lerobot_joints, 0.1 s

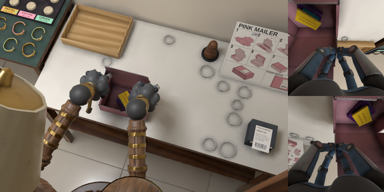R joints -12 -5 -6 117 -10 -73 -31, 644 -106 973, 64 4 -76, 50 74 46, 7, tips 0 -16 178, 10 -1 179, 0 11 179, -12 -2 178. L joints -17 -5 -2 117 -14 -73 -25, 639 109 971, 65 1 -76, -55 70 -46, 7, tips 0 14 178, 11 0 178, 1 -13 178, -10 1 178. Torso joints 545. Base. Camera 50 -285 2301, 39 13 -91, 30 -96 -1
{"right_j1.pos": -11.8, "right_j2.pos": -5.0, "right_j3.pos": -5.9, "right_j4.pos": 117.0, "right_j5.pos": -10.2, "right_j6.pos": -72.8, "right_j7.pos": -31.2, "right_grip.pos": 4, "right_thumb_x.pos": 0.0, "right_thumb_y.pos": -15.8, "right_thumb_z.pos": 178.2, "right_index_x.pos": 10.0, "right_index_y.pos": -0.7, "right_index_z.pos": 178.7, "right_middle_x.pos": 0.2, "right_middle_y.pos": 10.8, "right_middle_z.pos": 178.6, "right_ring_x.pos": -11.6, "right_ring_y.pos": -2.5, "right_ring_z.pos": 178.2, "left_j1.pos": -17.3, "left_j2.pos": -5.4, "left_j3.pos": -2.3, "left_j4.pos": 117.0, "left_j5.pos": -13.7, "left_j6.pos": -73.4, "left_j7.pos": -25.1, "left_grip.pos": 4, "left_thumb_x.pos": 0.0, "left_thumb_y.pos": 14.1, "left_thumb_z.pos": 178.2, "left_index_x.pos": 10.7, "left_index_y.pos": -0.4, "left_index_z.pos": 178.3, "left_middle_x.pos": 1.2, "left_middle_y.pos": -12.8, "left_middle_z.pos": 177.6, "left_ring_x.pos": -10.2, "left_ring_y.pos": 1.2, "left_ring_z.pos": 178.4, "t1.pos": 544.7, "forward.pos": 0.0, "left.pos": 0.0, "turn_left.pos": 0.0}

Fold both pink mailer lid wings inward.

{"right_j1.pos": -13.2, "right_j2.pos": -8.4, "right_j3.pos": -8.7, "right_j4.pos": 116.1, "right_j5.pos": -19.7, "right_j6.pos": -65.4, "right_j7.pos": -17.1, "right_grip.pos": 0, "right_thumb_x.pos": 0.0, "right_thumb_y.pos": -7.9, "right_thumb_z.pos": 174.2, "right_index_x.pos": -5.3, "right_index_y.pos": 0.2, "right_index_z.pos": 169.1, "right_middle_x.pos": -0.2, "right_middle_y.pos": -4.7, "right_middle_z.pos": 169.5, "right_ring_x.pos": 1.4, "right_ring_y.pos": 2.5, "right_ring_z.pos": 170.2, "left_j1.pos": -18.7, "left_j2.pos": -9.1, "left_j3.pos": -5.2, "left_j4.pos": 115.9, "left_j5.pos": -23.3, "left_j6.pos": -65.4, "left_j7.pos": -11.2, "left_grip.pos": 0, "left_thumb_x.pos": 0.0, "left_thumb_y.pos": 4.7, "left_thumb_z.pos": 172.8, "left_index_x.pos": -3.7, "left_index_y.pos": -0.1, "left_index_z.pos": 169.8, "left_middle_x.pos": 0.6, "left_middle_y.pos": -0.9, "left_middle_z.pos": 170.6, "left_ring_x.pos": 3.4, "left_ring_y.pos": -1.4, "left_ring_z.pos": 169.9, "t1.pos": 544.2, "forward.pos": 0.1, "left.pos": 0.0, "turn_left.pos": 0.0}
